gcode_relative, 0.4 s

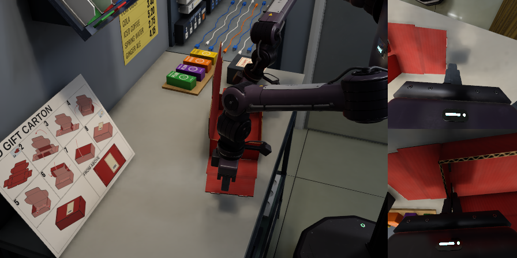R 513 -243 41, 43 -10 -90, 23 97 0, 2. L 592 184 54, 6 -4 -100, 23 97 -2, 0. Base. Camera 727 1039 891, -5 -80 -60, -100 6 -1

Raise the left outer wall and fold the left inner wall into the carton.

T1 G91 G1 X-0.8 Y-1.6 Z0.2 A2.6 B-0.4 C-0.3 S0.4
T2 G91 G1 X-5.4 Y-0.6 Z-34.7 A-0.5 B0.0 C0.8 S0.0
